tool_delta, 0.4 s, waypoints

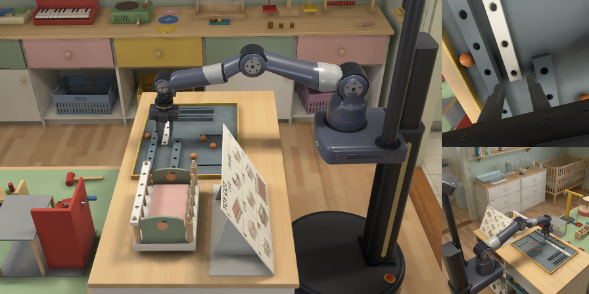R -245 1130 1687, -7 100 0, 100 7 -1, 37. Base. Camera 1196, -1 58 81, 100 2 0

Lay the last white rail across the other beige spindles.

R500500500 B498428500
